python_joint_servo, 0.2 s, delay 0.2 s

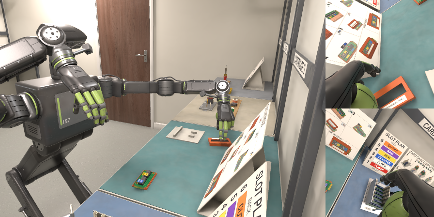R joints 123 48 -77 117 -88 100 -112, 401 -167 307, 0 0 -100, 100 0 0, 96, tips 15 -12 123, 21 106 124, 4 106 125, -13 107 122, -28 104 102. L joints 84 50 -72 36 111 -84 -74, 577 450 61, -1 2 -100, -52 86 2, 96, tips 15 9 123, 24 -104 125, 6 -102 125, -10 -40 66, -21 -39 60. Torso joints 320. Base. Camera 908 -569 538, -52 79 -33, 84 55 1
right.servo_j([2.147, 0.844, -1.339, 2.036, -1.532, 1.752, -1.951])
right.gripper.move(0.096)
right.move_thumb(0.015, -0.012, 0.123)
right.move_index(0.021, 0.106, 0.124)
right.move_middle(0.004, 0.106, 0.125)
right.move_ring(-0.013, 0.107, 0.122)
right.move_little(-0.028, 0.104, 0.102)
left.servo_j([1.461, 0.873, -1.254, 0.635, 1.944, -1.470, -1.295])
left.gripper.move(0.096)
left.move_thumb(0.015, 0.009, 0.123)
left.move_index(0.024, -0.104, 0.125)
left.move_middle(0.006, -0.102, 0.125)
left.move_ring(-0.010, -0.040, 0.066)
left.move_little(-0.021, -0.039, 0.060)
torso.move(0.320)
base.move(0.000, 0.000, 0.000)

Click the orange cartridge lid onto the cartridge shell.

left.servo_j([1.392, 0.873, -1.229, 0.619, 1.960, -1.433, -1.342])
left.gripper.move(0.070)
left.move_thumb(0.015, -0.005, 0.125)
left.move_index(0.023, -0.090, 0.126)
left.move_middle(0.006, -0.089, 0.125)
left.move_ring(-0.010, -0.040, 0.065)
